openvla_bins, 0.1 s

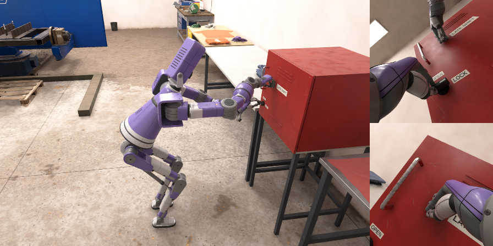R 591 -257 1820, 63 43 64, 61 -79 -7, 0, tips 15 41 124, 21 51 126, 4 49 125, -12 48 121. L 562 -154 2011, 99 -7 12, -1 86 52, 0, tips 17 -39 125, 18 -60 126, 4 -45 120, -13 -50 122. Base. Camera 1742, 0 -87 -50

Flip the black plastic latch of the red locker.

128 128 128 128 128 128 0 128 128 128 128 128 128 128 128 128 128 128 128 128 128 128 128 128 128 0 127 128 128 128 128 128 128 128 128 128 128 128 128 128 128
